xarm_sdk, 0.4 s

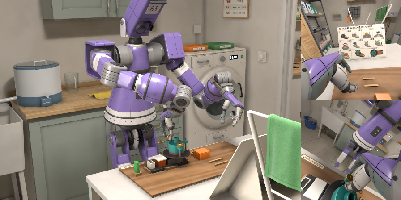R 389 -67 125, 0 0 -100, -100 7 0, 18, tips 15 24 125, 16 70 126, 6 44 74, -10 40 66. L 484 193 163, 11 -46 -88, -97 -25 0, 23, tips 15 -20 125, 15 -73 126, 7 -43 74, -10 -40 66. Base. Camera 1665 -889 665, -84 49 -24, 51 86 -3
right.set_servo_cartesian([389.2, -66.8, 124.8, -180.0, 0.1, -93.9])
right.set_gripper_position(163)
right.move_thumb(15.0, 23.6, 124.5)
right.move_index(15.5, 69.9, 125.5)
right.move_middle(6.5, 43.9, 74.4)
right.move_ring(-10.0, 40.3, 66.2)
left.set_servo_cartesian([483.5, 193.1, 163.1, 179.7, -28.1, -75.4])
left.set_gripper_position(202)
left.move_thumb(14.6, -20.1, 124.7)
left.move_index(15.0, -72.9, 125.5)
left.move_middle(6.5, -43.0, 74.1)
left.move_ring(-9.8, -40.2, 65.9)
base.move(0.0, 0.0, 0.0)

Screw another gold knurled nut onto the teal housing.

right.set_servo_cartesian([388.5, -66.8, 124.3, -179.9, 0.1, -95.0])
right.set_gripper_position(85)
right.move_thumb(15.0, 29.6, 124.5)
right.move_index(15.3, 63.8, 125.6)
right.move_middle(6.4, 44.0, 74.6)
right.move_ring(-10.0, 40.3, 66.3)
left.set_servo_cartesian([483.6, 193.0, 163.3, 179.7, -28.1, -75.4])
left.set_gripper_position(203)
left.move_thumb(14.7, -19.9, 124.6)
left.move_index(15.0, -72.7, 125.5)
left.move_middle(6.5, -43.1, 74.3)
left.move_ring(-9.8, -40.5, 65.4)
